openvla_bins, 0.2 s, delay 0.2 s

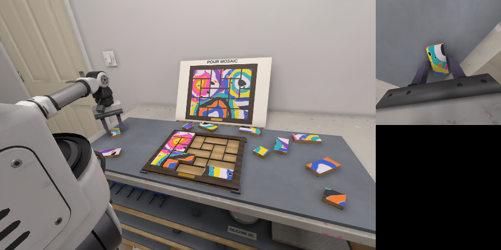R -331 19 780, 10 88 47, -90 28 -33, 48. Base. Camera 389, -9 -88 -47

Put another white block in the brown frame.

128 128 128 128 128 128 78 128 128 128
